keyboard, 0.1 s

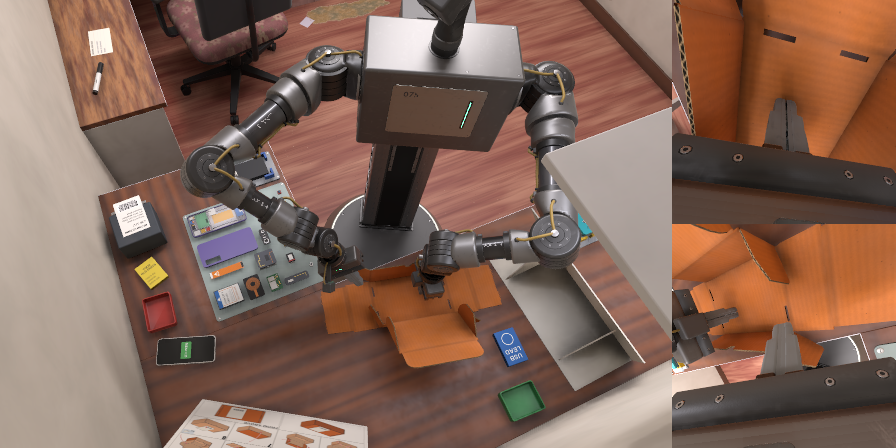R 98 1263 481, 51 84 -15, -86 49 -15, 0. L 285 1340 487, 0 100 -1, 18 -1 -98, 0. Base. Camera 1352, 3 89 46, 100 -3 0

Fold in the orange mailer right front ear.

R> f6 w23 i1 q1 j1 L> z5
